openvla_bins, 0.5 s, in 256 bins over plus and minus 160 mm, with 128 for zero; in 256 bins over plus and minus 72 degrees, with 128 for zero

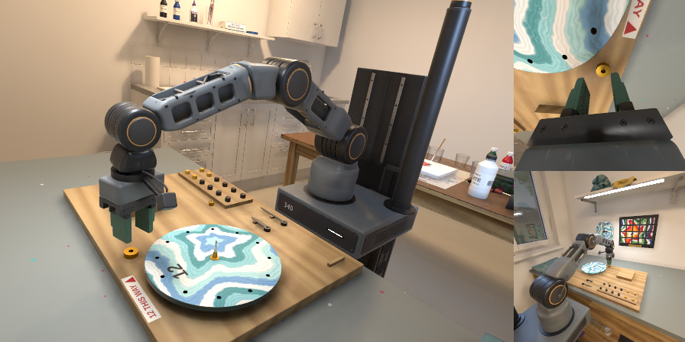R -223 104 586, -12 93 33, -51 23 -83, 37. Base. Camera 393, 12 -93 -33

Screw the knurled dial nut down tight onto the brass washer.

130 137 125 130 111 122 100 128 128 128
